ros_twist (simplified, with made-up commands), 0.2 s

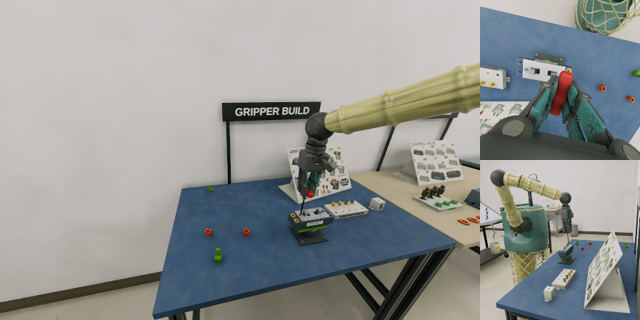R 636 -262 232, 1 2 -100, -7 100 2, 19. Base. Camera 143 -3 560, 92 -3 -39, -3 -100 0

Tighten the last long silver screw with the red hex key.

twist: {linear: {x: -0.003, y: -0.003, z: 0.005}, angular: {x: -0.04, y: 0.02, z: -2.06}}
gripper: {position: 0.000}
cmd_vel: {linear: {x: 0.000, y: 0.000}, angular: {z: 0.00}}
